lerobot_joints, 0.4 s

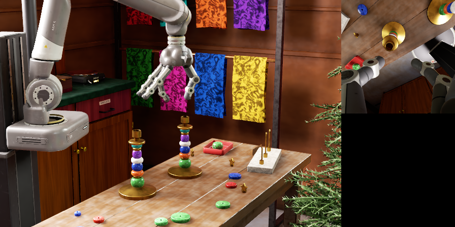R joints -23 6 -11 106 -21 79 134, 508 103 289, 1 0 -100, -82 -57 -1, 55, tips 0 -40 176, 30 125 157, 0 38 178, -30 124 158. Torso joints 734. Camera 934 -1740 669, -23 95 -23, 97 24 0
{"j1.pos": -22.9, "j2.pos": 6.3, "j3.pos": -10.8, "j4.pos": 106.3, "j5.pos": -21.1, "j6.pos": 79.4, "j7.pos": 134.4, "grip.pos": 36, "thumb_x.pos": 0.0, "thumb_y.pos": -40.1, "thumb_z.pos": 175.9, "index_x.pos": 30.3, "index_y.pos": 124.7, "index_z.pos": 157.0, "middle_x.pos": 0.0, "middle_y.pos": 37.7, "middle_z.pos": 178.3, "ring_x.pos": -30.3, "ring_y.pos": 123.8, "ring_z.pos": 157.8, "t1.pos": 733.6}

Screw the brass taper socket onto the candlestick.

{"j1.pos": -23.0, "j2.pos": 5.1, "j3.pos": -10.8, "j4.pos": 106.7, "j5.pos": -21.9, "j6.pos": 80.9, "j7.pos": 134.1, "grip.pos": 36, "thumb_x.pos": 0.0, "thumb_y.pos": -39.9, "thumb_z.pos": 175.9, "index_x.pos": 30.3, "index_y.pos": 124.3, "index_z.pos": 157.5, "middle_x.pos": 0.0, "middle_y.pos": 37.9, "middle_z.pos": 178.2, "ring_x.pos": -30.3, "ring_y.pos": 126.0, "ring_z.pos": 156.3, "t1.pos": 733.5}
